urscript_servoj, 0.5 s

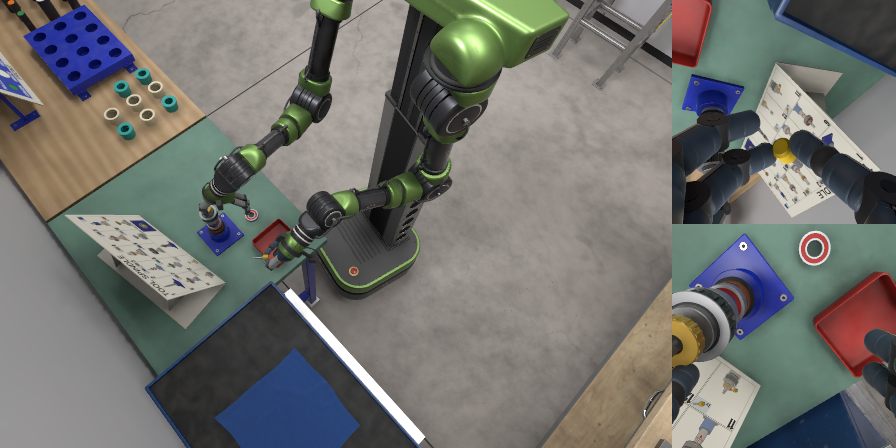R joints -26 13 94 -28 -78 -135, 564 -44 1057, 0 0 -100, -94 35 0, 107, tips 0 -65 144, 12 59 147, -12 59 147. L joints -4 -14 126 -18 -52 -126, 524 183 1131, 51 -28 -82, 75 61 26, 12, tips 0 12 146, 12 -24 147, -12 -11 147. Torso joints 832. Base. Camera 592 595 2257, -23 -33 -92, -86 51 3
servoj([-0.4482, 0.2308, 1.6364, -0.4942, -1.3636, -2.3571]) # right
rq_move(39) # right
set_thumb([0.000, -0.065, 0.144]) # right
set_index([0.012, 0.059, 0.147]) # right
set_middle([-0.012, 0.059, 0.147]) # right
servoj([-0.0749, -0.2459, 2.2057, -0.3177, -0.9056, -2.1936]) # left
rq_move(230) # left
set_thumb([0.000, 0.012, 0.146]) # left
set_index([0.012, -0.024, 0.147]) # left
set_middle([-0.012, -0.011, 0.147]) # left
set_torso([0.832])
set_base([0.000, 0.000, 0.0000])

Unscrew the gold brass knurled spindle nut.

servoj([-0.4079, 0.1475, 1.7443, -0.4736, -1.3678, -2.3993]) # right
rq_move(52) # right
set_thumb([0.000, -0.059, 0.146]) # right
set_middle([-0.012, 0.060, 0.146]) # right
servoj([-0.0742, -0.2430, 2.2022, -0.3168, -0.9056, -2.1944]) # left
rq_move(255) # left
set_thumb([0.000, 0.004, 0.143]) # left
set_middle([-0.012, 0.001, 0.143]) # left
set_base([0.000, 0.000, -0.0003])
